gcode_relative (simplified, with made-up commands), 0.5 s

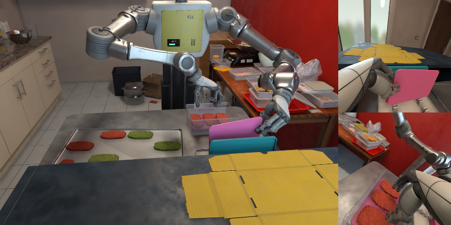R 466 84 125, 0 1 -100, -5 100 1, 65, tips 12 9 134, 26 91 135, 7 91 135, -11 44 71. L 726 218 151, 15 -70 -70, -99 -9 -12, 0, tips 17 -44 134, 23 -58 136, 7 -55 135, -11 -44 65. Base. Camera 1420 -133 614, -87 4 -48, 5 100 -1

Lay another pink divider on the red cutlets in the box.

T1 G91 G1 X0.8 Y0.1 Z0.5 A0.0 B0.0 C0.0 S65.9
T2 G91 G1 X-1.6 Y-0.5 Z26.0
T2 M100 (index) -0.7 1.4 0.0
T2 M100 (ring) 0.0 -1.2 -3.0
